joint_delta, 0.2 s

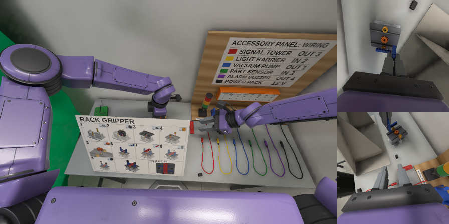R joints 142 36 4 129 -139 24 -149, 401 -146 987, 15 69 -71, 98 -21 0, 28. L joints 110 15 54 99 82 83 -28, 448 72 963, -4 20 -98, -97 -22 0, 9. Torso joints 836. Base. Head 1 58. Camera 120 2 1538, 54 1 -84, 3 -100 0

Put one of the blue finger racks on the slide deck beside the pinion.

L493493500491499498501491 B500500500
